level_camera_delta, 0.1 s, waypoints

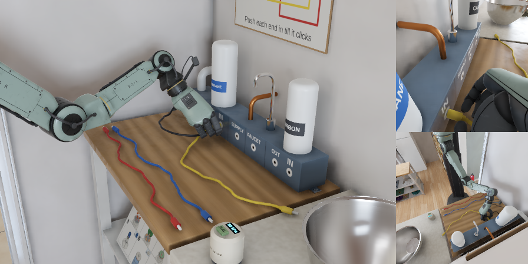R 49 577 1280, 38 84 38, 46 18 -87, 8, tips 22 37 129, 24 75 130, 8 52 87, -13 48 78. Base. Camera 1465, 0 41 91, 100 0 0

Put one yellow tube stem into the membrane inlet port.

R489478493500501500506t501497500i499504500m500501502r500500501 B500500499
